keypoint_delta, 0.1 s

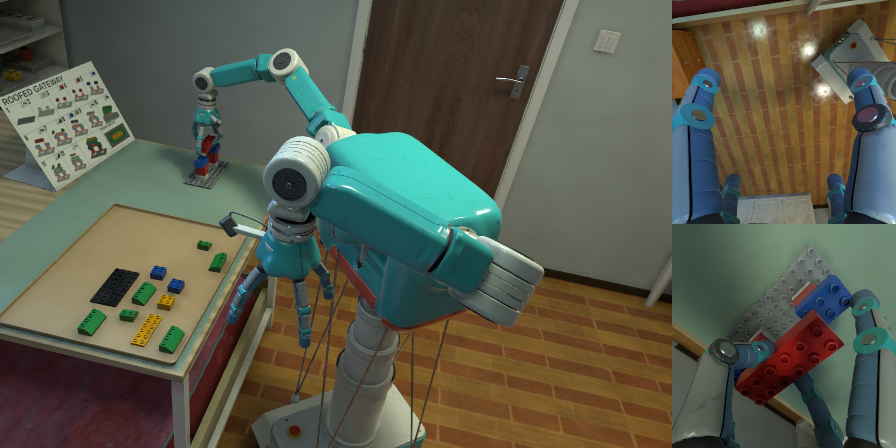R -321 822 1636, 1 100 0, -99 1 17, 26, tips 0 -20 122, 75 0 122, 0 20 123, -85 0 118. L -4 522 566, 0 100 -1, -47 0 88, 126, tips 0 73 123, 73 0 123, 0 -73 123, -73 0 123. Base. Camera 1702, 8 55 83, 99 -14 0

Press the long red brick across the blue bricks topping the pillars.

R500508499485501503515500498t500511495i501500500m500485493r499500500 L500500500 B500500500
